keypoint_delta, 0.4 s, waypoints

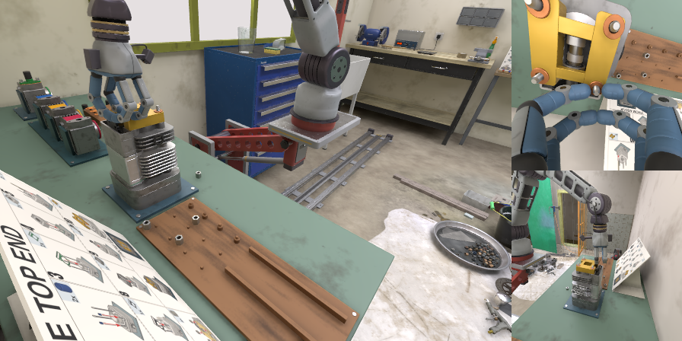R -260 218 513, -3 100 -9, 90 -1 -43, 12, tips 19 -14 131, 18 14 131, -18 6 130, -18 -6 130. Camera 445, 4 53 85, 100 -7 0

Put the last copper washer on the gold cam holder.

R502500503492500495500500491t500497501i500502500m500502501r500498501
